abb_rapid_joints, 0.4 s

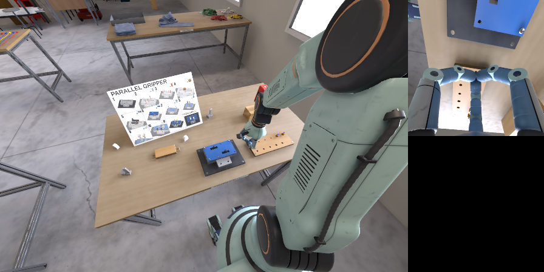R joints 24 12 129 5 32 -8, 320 -147 83, 0 -1 -100, 94 -34 0, 3, tips 0 -9 132, 8 5 133, -9 5 133. Torso joints 278. Base. Camera 41 187 658, 55 -19 -81, -32 -95 0
MoveAbsJ [23.6,11.7,128.7,5.0,32.3,-7.8], vmax, fine, tool0;
g_MoveTo 3.0;
Set_thumb [0.0,-9.3,132.5];
Set_index [8.1,4.6,132.7];
Set_middle [-8.6,4.6,132.5];
Set_torso [277.8];
Set_base [0.0,0.0,0.0];

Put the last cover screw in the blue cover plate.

MoveAbsJ [13.1,9.3,134.0,3.6,29.4,11.6], vmax, fine, tool0;
g_MoveTo 0.0;
Set_thumb [0.0,-6.3,130.2];
Set_index [3.6,2.1,129.1];
Set_middle [-4.0,2.2,128.9];
Set_base [0.0,0.2,0.0];
